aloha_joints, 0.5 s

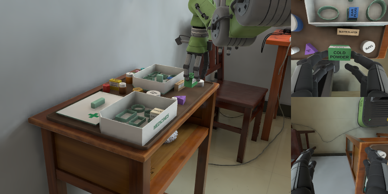R joints 53 -14 74 49 127 139 -17, 334 -539 130, 0 0 -100, 0 100 0, 126, tips 18 -74 147, 18 74 147, -18 74 147, -18 -74 147. L joints -56 18 35 49 135 127 -81, 371 -230 79, 0 0 -100, -4 -100 0, 51, tips 18 33 147, 18 -34 146, -18 -22 145, -18 22 145. Torso joints 688. Base. Camera 30 767 405, 45 -81 -37, -87 -49 2
[-0.972, 0.311, 0.607, 0.859, 2.361, 2.210, -1.418, 0.40, 0.018, 0.033, 0.147, 0.018, -0.034, 0.146, -0.018, -0.022, 0.145, -0.018, 0.022, 0.145, 0.931, -0.250, 1.284, 0.861, 2.214, 2.426, -0.288, 1.00, 0.018, -0.074, 0.147, 0.018, 0.074, 0.147, -0.018, 0.074, 0.147, -0.018, -0.074, 0.147, 0.688, 0.000, 0.000, 0.000]

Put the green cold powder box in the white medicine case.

[-0.770, -0.042, 0.966, 1.000, 2.168, 2.485, -1.797, 0.29, 0.018, 0.028, 0.146, 0.018, -0.025, 0.146, -0.018, -0.025, 0.146, -0.018, 0.026, 0.146, 0.932, -0.248, 1.282, 0.861, 2.215, 2.424, -0.288, 1.00, 0.018, -0.074, 0.147, 0.018, 0.074, 0.147, -0.018, 0.074, 0.147, -0.018, -0.074, 0.147, 0.688, 0.000, 0.000, 0.000]
